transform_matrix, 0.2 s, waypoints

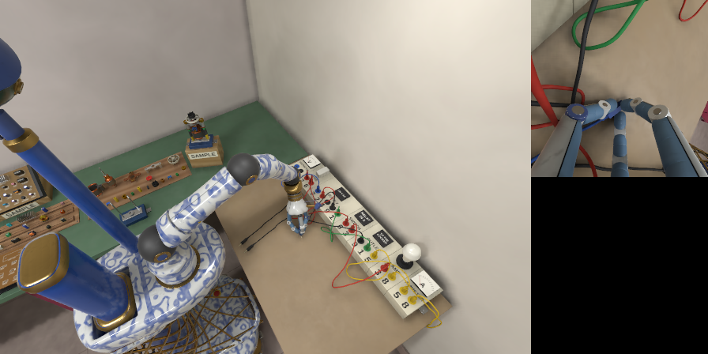R 543 -37 20, -15 -50 -85, -95 -17 26, 9, tips 0 -13 146, 9 5 146, -12 8 147. Base. Camera 235 -506 1052, 24 60 -76, 88 -47 -10
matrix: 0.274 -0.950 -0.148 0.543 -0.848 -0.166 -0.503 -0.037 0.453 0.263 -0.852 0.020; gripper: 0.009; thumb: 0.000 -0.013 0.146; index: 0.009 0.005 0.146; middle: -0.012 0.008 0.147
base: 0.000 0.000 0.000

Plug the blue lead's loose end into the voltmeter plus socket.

matrix: 0.274 -0.950 -0.148 0.528 -0.848 -0.166 -0.503 -0.033 0.453 0.264 -0.852 0.019; gripper: 0.000; thumb: 0.000 -0.010 0.145; index: 0.007 0.004 0.145; middle: -0.008 0.005 0.145
base: 0.000 0.000 0.001
